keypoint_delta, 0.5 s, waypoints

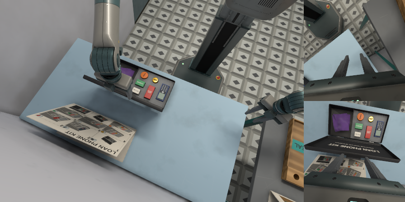R -123 645 253, 0 100 1, 92 0 -40, 84. L 557 779 177, -7 100 0, 63 4 -77, 44. Base. Camera 903, 3 95 31, 100 -3 0

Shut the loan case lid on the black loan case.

R500511500499501499499501499 L500500500500500500500500500 B500500500
